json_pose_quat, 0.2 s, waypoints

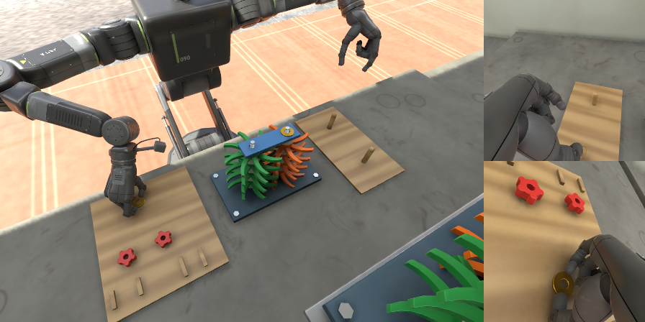R 481 -351 -5, 1 0 -100, 82 -58 1, 16, tips 17 24 106, 17 67 107, 6 44 69, -10 41 62, -21 40 55. L 485 352 235, 29 -41 -87, -81 -58 0, 33, tips 15 -14 124, 15 -80 125, 7 -43 74, -10 -40 66, -21 -39 60. Base. Camera 905 -223 626, -54 26 -80, 46 89 -1
{"right": {"position": [0.481, -0.351, -0.005], "rotation": [0.001, 0.888, 0.459, 0.003], "gripper": 0.016, "thumb": [0.017, 0.024, 0.106], "index": [0.017, 0.067, 0.107], "middle": [0.006, 0.044, 0.069], "ring": [-0.010, 0.041, 0.062], "little": [-0.021, 0.040, 0.055]}, "left": {"position": [0.485, 0.352, 0.235], "rotation": [0.119, 0.858, -0.442, 0.231], "gripper": 0.033, "thumb": [0.015, -0.014, 0.124], "index": [0.015, -0.080, 0.125], "middle": [0.007, -0.043, 0.074], "ring": [-0.010, -0.040, 0.066], "little": [-0.021, -0.039, 0.060]}, "base": [0.000, 0.000, 0.000]}

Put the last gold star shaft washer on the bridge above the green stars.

{"right": {"position": [0.480, -0.350, -0.005], "rotation": [0.000, 0.889, 0.459, 0.001], "gripper": 0.001, "thumb": [0.017, 0.028, 0.105], "index": [0.018, 0.061, 0.105], "middle": [0.006, 0.044, 0.067], "ring": [-0.010, 0.041, 0.060], "little": [-0.021, 0.040, 0.054]}, "left": {"position": [0.486, 0.351, 0.235], "rotation": [0.120, 0.858, -0.442, 0.231]}}
